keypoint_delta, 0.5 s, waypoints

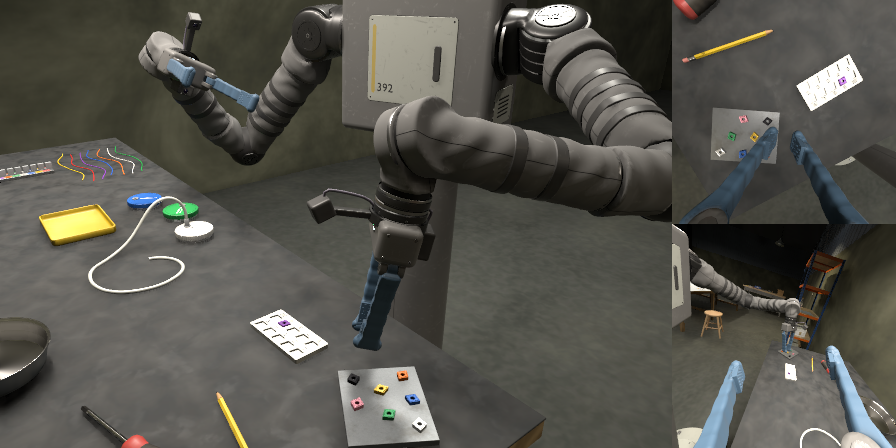R -203 169 976, 62 14 -77, -66 -43 -61, 124. L 40 397 572, -20 98 -1, 0 1 100, 21. Camera 457, 0 40 92, 100 0 0

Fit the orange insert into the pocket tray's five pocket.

R500500500500500500500500500 L539510475484499487505499490
